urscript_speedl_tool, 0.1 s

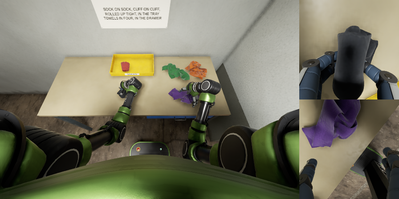R 274 701 370, 0 100 0, 61 0 -79, 126, tips 0 -75 145, 12 74 147, -12 74 146. L -216 828 495, -23 97 11, -88 -25 41, 20, tips 0 20 146, 12 -18 147, -12 -17 147. Base. Head 0 63. Camera 1674, 0 89 45, 100 0 0

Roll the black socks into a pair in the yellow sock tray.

speedl(in_tool([0.000, 0.000, 0.000, 0.00, 0.00, 0.00]), a=5) # right
rq_move(0) # right
set_thumb([0.000, 0.000, 0.000]) # right
set_index([0.000, 0.000, 0.000]) # right
set_middle([0.000, 0.000, 0.000]) # right
speedl(in_tool([0.003, 0.014, -0.037, 0.00, 0.00, 0.00]), a=5) # left
rq_move(219) # left
set_thumb([0.000, 0.000, 0.000]) # left
set_index([0.000, 0.000, 0.000]) # left
set_middle([0.000, 0.000, 0.000]) # left
set_base([0.000, 0.000, 0.00])
set_head([0.00, 0.00])
